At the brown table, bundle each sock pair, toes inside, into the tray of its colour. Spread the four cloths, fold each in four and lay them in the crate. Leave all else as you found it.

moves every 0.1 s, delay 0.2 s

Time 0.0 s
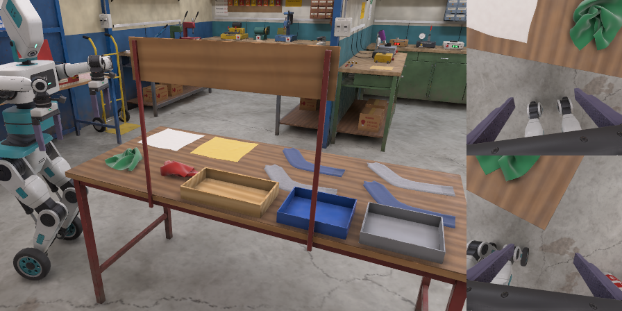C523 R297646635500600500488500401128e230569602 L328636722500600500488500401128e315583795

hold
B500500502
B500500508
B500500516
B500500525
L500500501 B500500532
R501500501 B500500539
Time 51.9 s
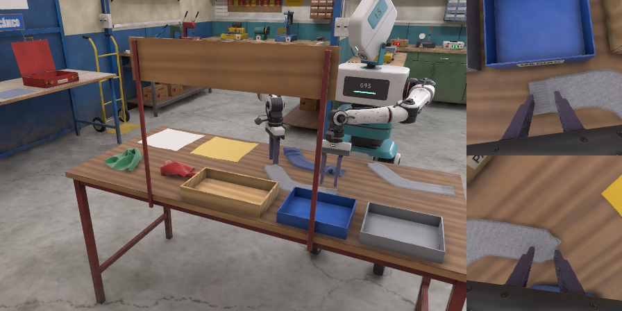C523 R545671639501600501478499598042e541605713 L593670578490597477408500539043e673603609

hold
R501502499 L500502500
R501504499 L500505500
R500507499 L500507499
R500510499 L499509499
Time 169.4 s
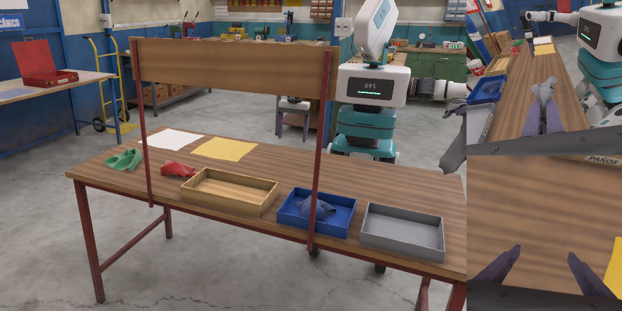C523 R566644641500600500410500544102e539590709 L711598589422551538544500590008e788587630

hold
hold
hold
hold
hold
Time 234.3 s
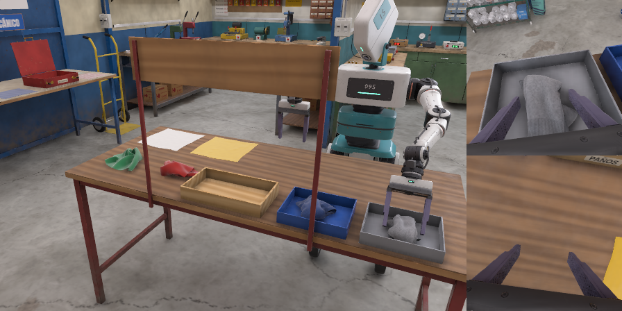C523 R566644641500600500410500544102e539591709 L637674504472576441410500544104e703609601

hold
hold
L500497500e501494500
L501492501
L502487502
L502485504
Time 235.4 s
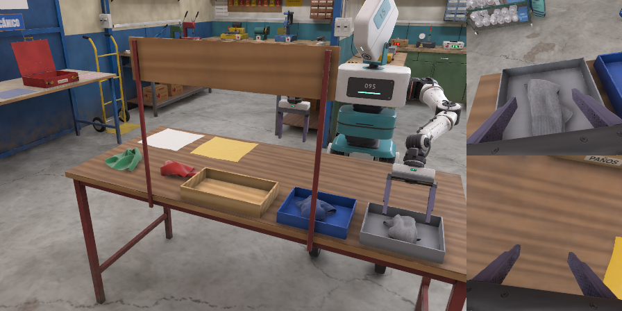C523 R566644641500600500410500544102e539591709 L638663507472576441410500544118e710603598

L505482512510500495500
L505482513511500495500
L507483514511500495500
L506484514510501496500
L505487513509500496500
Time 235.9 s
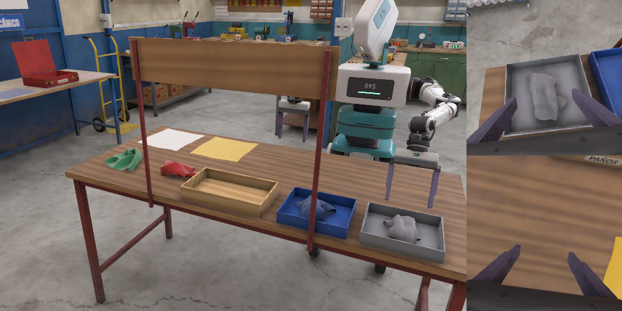C523 R566644641500600500410500544102e539590709 L641653513478587455410500544118e708595599

L505491510506500497500
L503494507504500498500
L503497503
L500499501501500499500
L500500500
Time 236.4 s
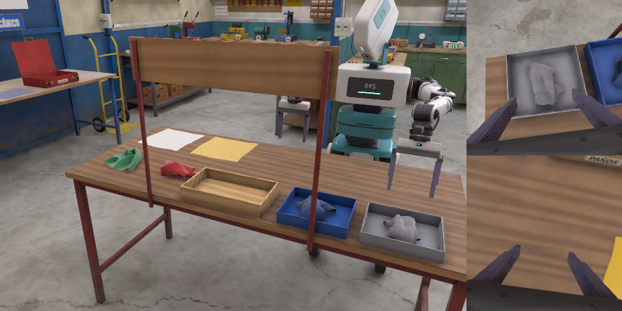C523 R566644641500600500410500544102e539590709 L644647519483592466410500544118e703590600

hold
B500500499
B500500489
B500500472
R499500501 L498500501 B500500459
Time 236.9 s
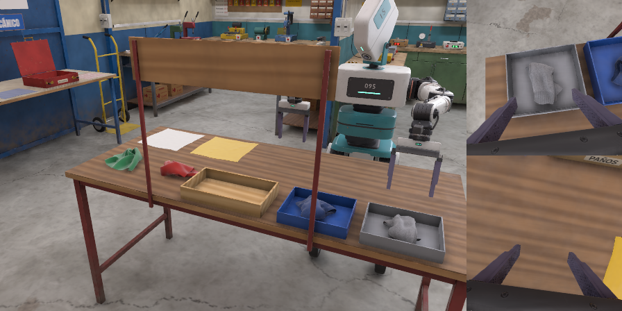C523 R565644641500600500410500544102e539590709 L643647519483593467410500544118e701590601

B500500458
L499500500 B500500470
L501500499 B500500487
R501500499 L502500499
L502500499
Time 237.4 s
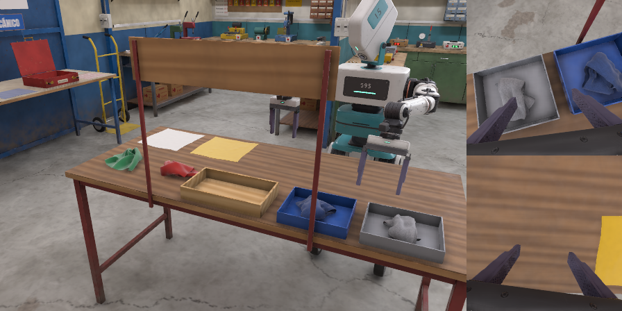C523 R557644656500600500417500555102e540590727 L619647525480593469417500556118e686590599

hold
hold
hold
hold
L505500496498499501500
L511500492496499502500
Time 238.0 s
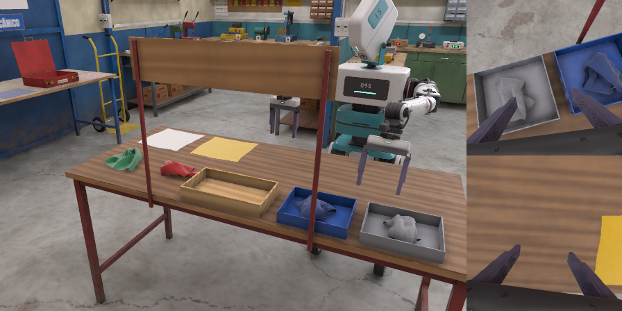C523 R557644655500600500417500555102e540590727 L620647525479593469417500555118e687590598

L518500488494498503500
L521501484493497505500
L522502480491496506500
L522504477489496506500
L520506477489496506500
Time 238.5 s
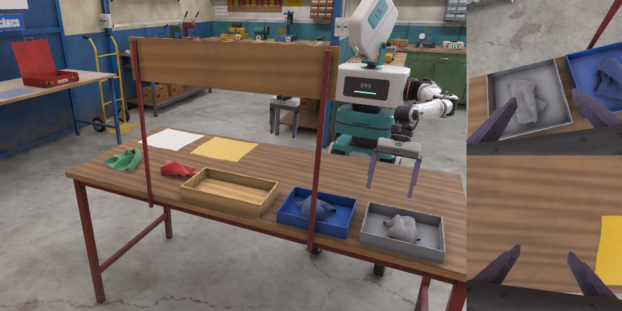C523 R557644655500600500417500555102e540591727 L628647518475588458414501552118e701592593

L516506477489496506500
L511506479489496506500e520508500
L507507480489497506500e514508500
L503511481491498505500e505508500
L500515480493499504500
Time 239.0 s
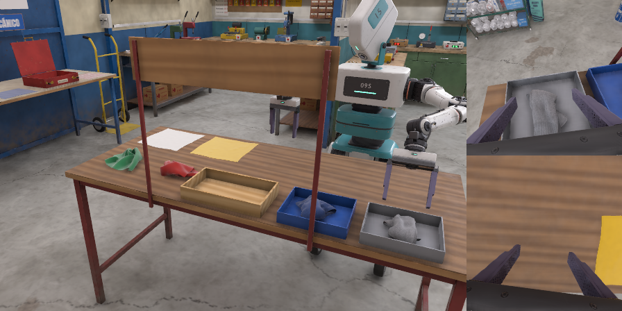C523 R557644655500600500417500555102e540590727 L636650506470573439411501545118e717596591

L497515481494500503500
L497515483495500502500
L496512487496500502500
L497509490497500501500
L498504495498500501500
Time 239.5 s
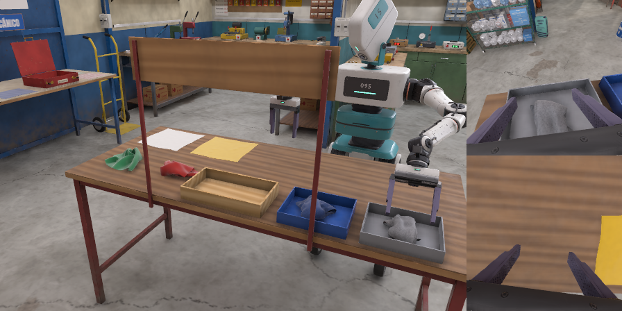C523 R557644655500600500417500555102e540591727 L636658496466564431410500544118e715603591

hold
hold
L500502500
L500504499
L499507499
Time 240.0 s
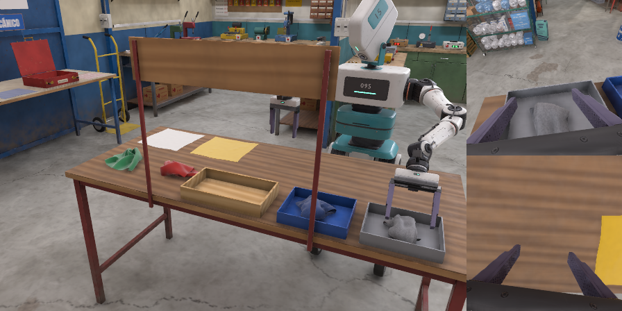C523 R557644655500600500417500555102e540591727 L635660494465562429410500544118e713605592

L499509499
L500511499
L500512499
L499512499
L499512499
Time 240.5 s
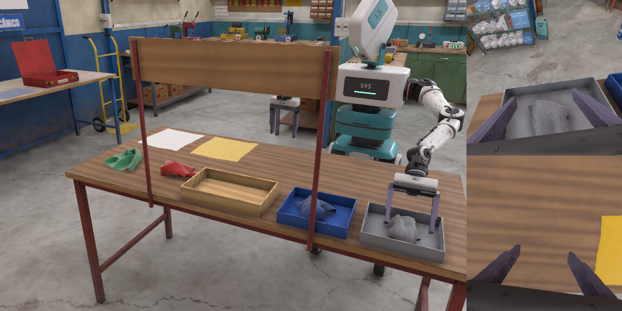C523 R557644655500600500417500555102e540591727 L635664493465562429410500544118e711607592

L499513499
L499512499
L500511499
L500509499
L500507499
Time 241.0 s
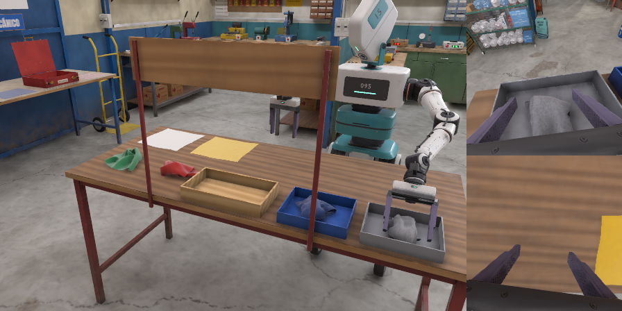C523 R557644655500600500417500555102e540591727 L634671493465562429410500544118e708611593

L500505500
L500502500
hold
hold
L500500500500500499497
L499500500
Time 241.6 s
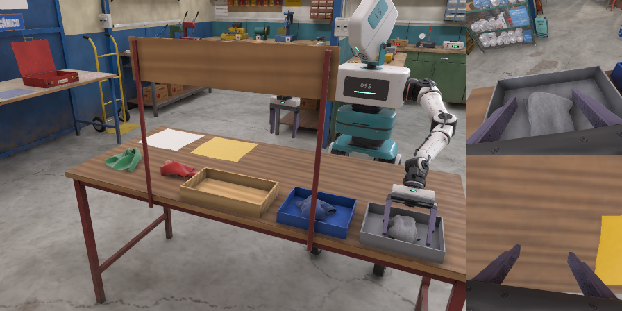C523 R557644655500600500417500555102e540591727 L634674492465562429410500544118e706613594

hold
L499500500
L498500501500500500485
hold
L498500501500500500491
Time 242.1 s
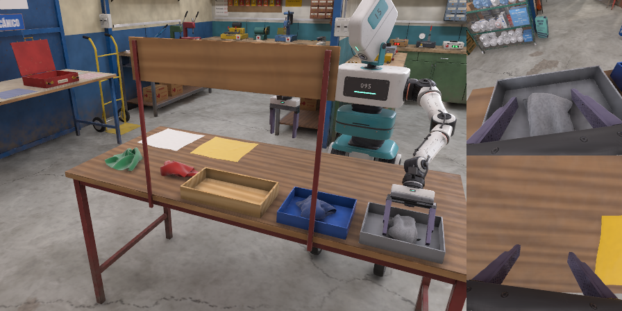C523 R557644655500600500417500555102e540591727 L634674492466562429410501544115e705613594

L498500501
L498500501500500500491
L498500501
L498500501500500500491
L498500501
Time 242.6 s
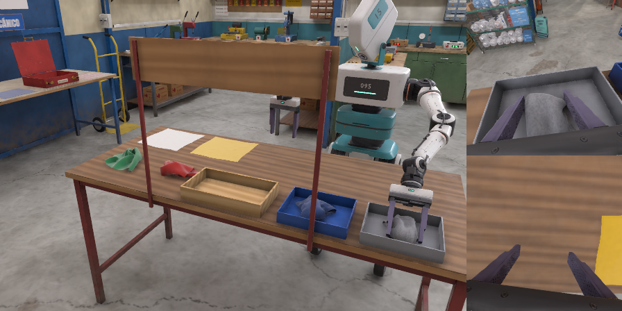C523 R557644655500600500417500555102e540591727 L633674493466562429410501544082e705613594

L498500501500500500491
L498500501
L498500501500500500492
hold
L499500500
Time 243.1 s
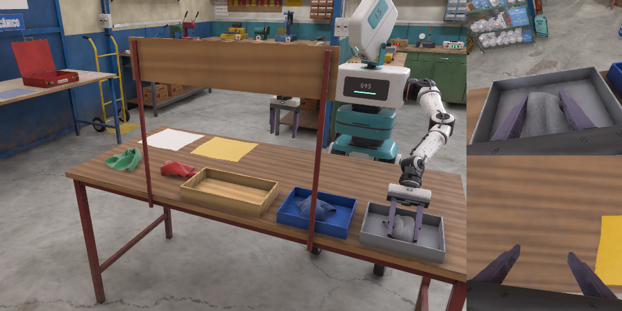C523 R557644655500600500417500555102e540591727 L631674494466562429410501544064e704613594

L499500500
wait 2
L500500500500500500507
L500500500500500500516
L501500500
L502500499500500501529
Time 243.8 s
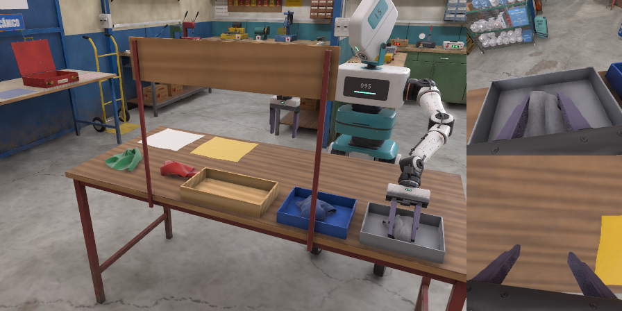C523 R557644655500600500417500555102e540591727 L631674494466562429410501544056e704613594

L503500499
L503500499500500500513
L503500499
L503500499500500500510
L502500499
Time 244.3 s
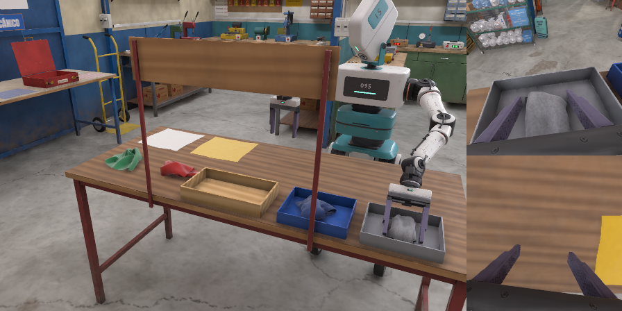C523 R557644655500600500417500555102e540591727 L632674493465562429410500544098e705613594

L502500499500500500504
hold
L501500500
hold
hold
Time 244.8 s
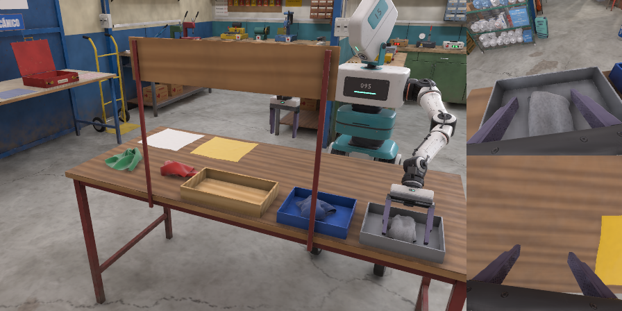C523 R557644655500600500417500555102e540591727 L633674493466562429410500544112e706613594

hold
L500497500
L501494501
L501490501
L501487502e509490498
L501483503e510488497
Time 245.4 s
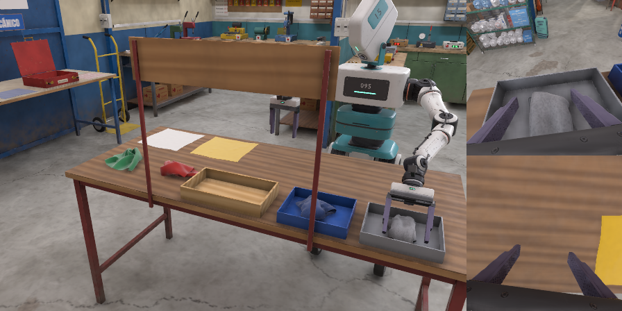C523 R557644655500600500417500555102e540591727 L634672493466562429410500544112e707612594

L502482503e510489497
L502483502
L501487502
L500489502
L500492502
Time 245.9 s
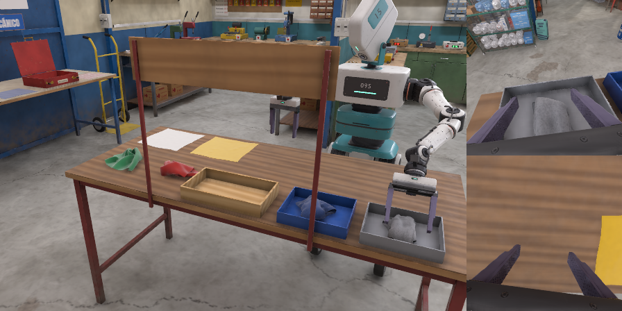C523 R557644655500600500417500555102e540591727 L634663494466562429410500544112e712607592

hold
hold
hold
R500499497499500501500 L502495504501500499500
R500498492498499501500 L504489508502500499500
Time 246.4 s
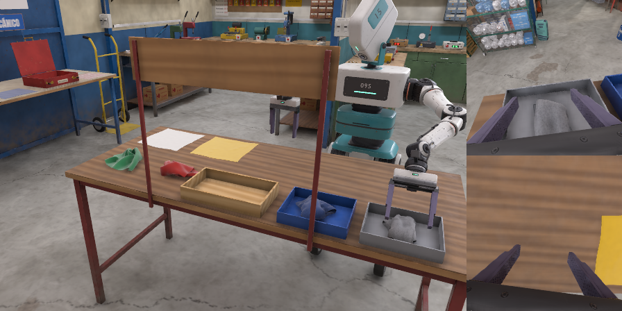C523 R557644655500600500417500555102e540591727 L634660495466562429410500544112e713605592

R500497488497499502500 L506482513504500498500
R500497484496499503503 L507478518506500497500
R500496481494498503500 L507475524507501497500
R500495481493498503504 L508476527508500496500e514479499
R500496483494499503500 L508481529508500496500
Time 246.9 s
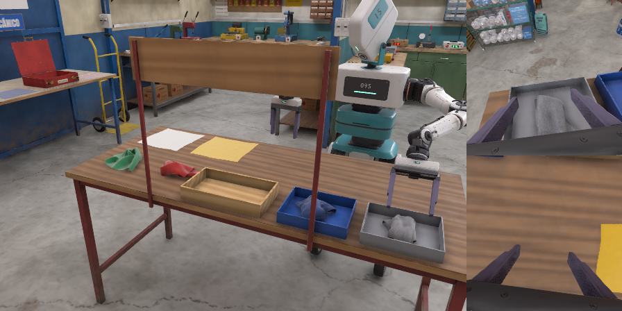C523 R557643649496600495416499554102e540590724 L637652502468567433410500544112e719600591

R500496484495499503500 L507487531508501496500
R500497486496499503500 L506491532508502497500
R500497487497500502500 L504492533507502497500
R500497487497500502500 L502493535506501496500
R500497487497500502500 L500493536506501497500e505490501
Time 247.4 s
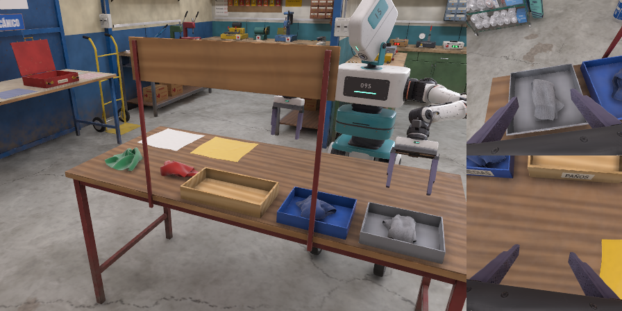C523 R557641640491598485415500552106e540590721 L642643519471578444411500546112e727592591

R499497488497500502500 L499494538506502497500e504490501
R499497488497500502503 L498495539507502496500e501491501
R500498489497500501500 L496496540507502496500e499491501
R500498490497500501500 L494496542506502497500e496494500
R500497491496500502500 L493497543506501497500e495494500
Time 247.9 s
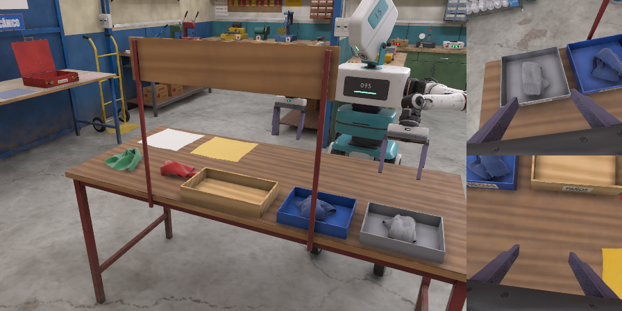C523 R557639633487597480415500552106e541589716 L641639539475585453412501548112e730588592

R500497491496500502500 L492497544507501497500
R500498492497500502500 L490497545507502497500
R500499493497500502500 L489499545506502497500
R500499495497500502500 L490500542505501497500
R499499497 L491500538505501497497
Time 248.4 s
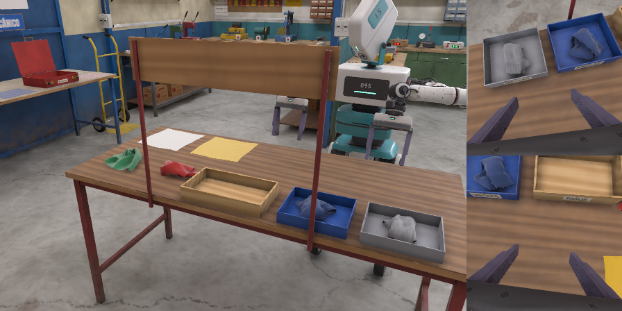C523 R557638628484595474415500552109e541589715 L637638564479591464414500551112e727584592

R499500499498500501500 L492499529504501498497
R500500499 L494500519503501499500
L498500510502501499497
L500501503
L500501500500500500500
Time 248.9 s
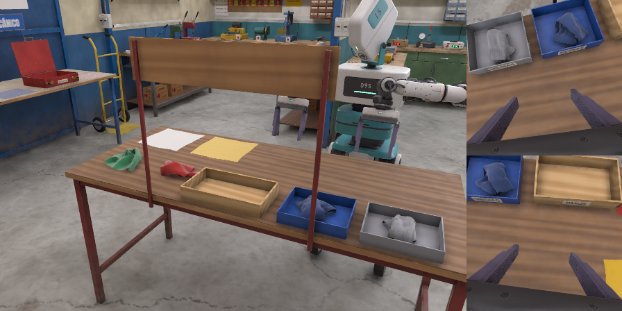C523 R557637627482594471415500552109e541589715 L634637580482594470415500552109e720583592

hold
hold
hold
B497500500
B487500500
B472500500
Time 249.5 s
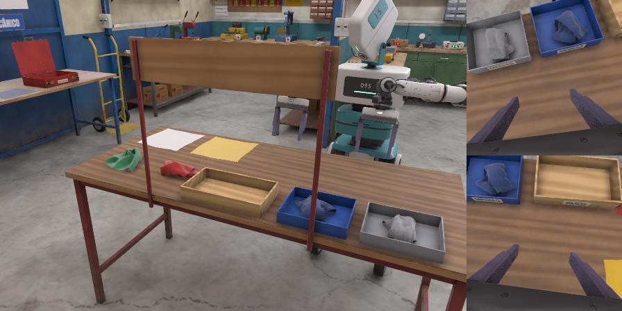C523 R557637627482594471415500552109e541589715 L634638580482594471415500552109e720583592

B459500500
B449500500
B443500500
L500499500 B442500500
B444500500
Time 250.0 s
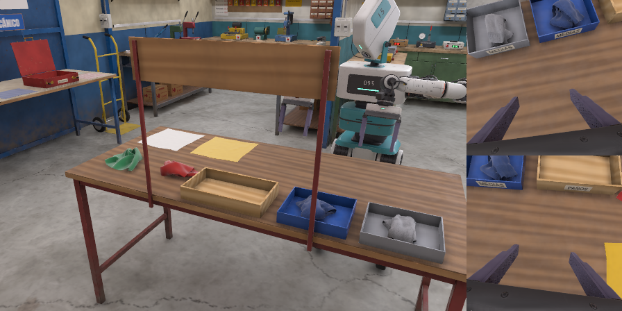C523 R567637644482594471415500552109e550589729 L644638597482594471415500552109e728583606

B450500500
B459500499
B472500499
B486500500
B497500499
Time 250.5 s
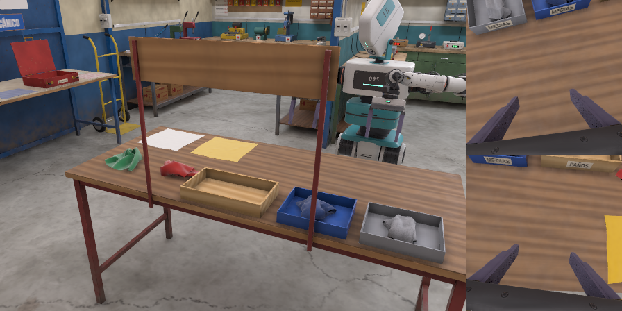C523 R582637668482594471415500552109e565589755 L659637621482594470415500553109e744583631

B502500493
B502500486
B500500479
L499500501 B499500472
R499500501 B499500465
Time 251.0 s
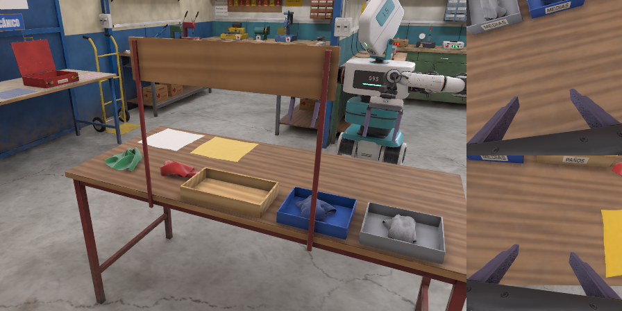C523 R580637673481594472416500555109e567589760 L655638623481594471417500555109e743583633

B499500459
B500500454
B500500448
R500500500 L499500500 B500500442
B500500438
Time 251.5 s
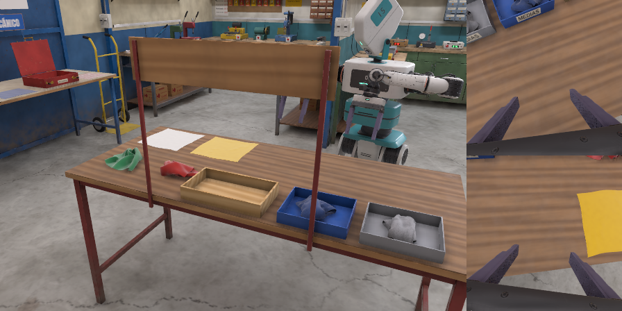C523 R569637693477594475426500567109e570589779 L636638632477594474426500567109e725583628

B500500434
B500500429
R500500501 B500500426
L500499501 B500500423
B500500421
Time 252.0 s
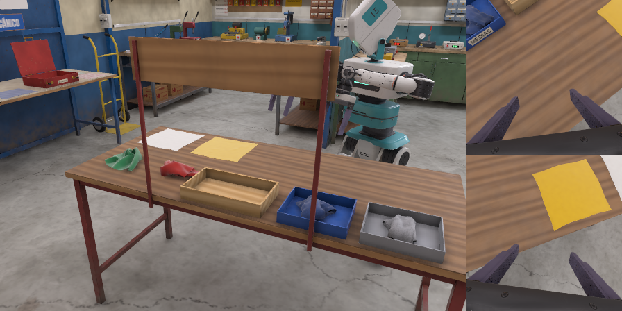C523 R558637728471594481445500584109e580589811 L607638653472594481446500584109e694583626

B500500420
L500500500 B500500419
B500500418
B500500418
B500500419
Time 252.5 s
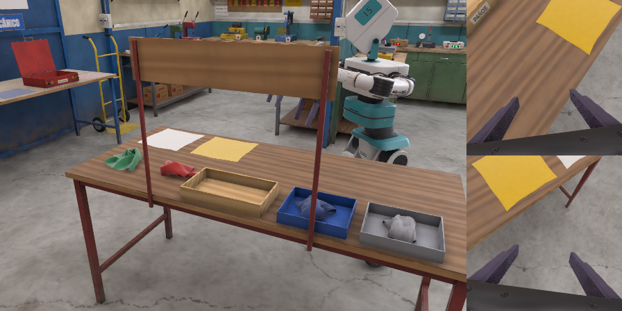C523 R558637773467594491473500596109e604589845 L581638686467594491474501596109e655582634

B500500420
B500500422
L500500500 B500500424
B500500428
B500500431
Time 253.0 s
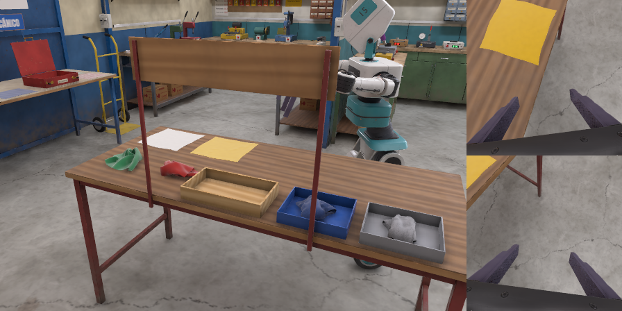C523 R571637816466594501504500600109e637589870 L567638726466594501505501600109e621583654

B500500435
B500500440
B500500445
L500500499 B500500450
R499500499 B500500456
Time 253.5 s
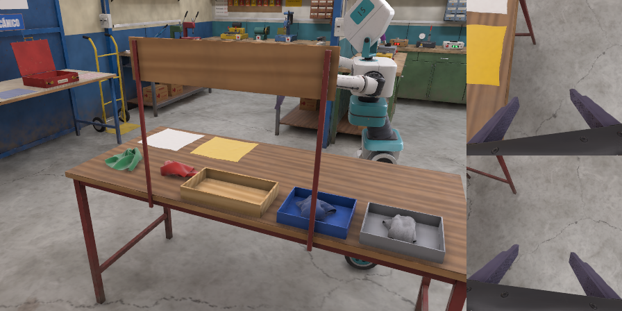C523 R591637847467594510529500596109e670589883 L564638761467594510530501596109e598583678

B500500463
B500500469
L500500499 B500500475
B500500482
R499500499 L500500499 B500500489
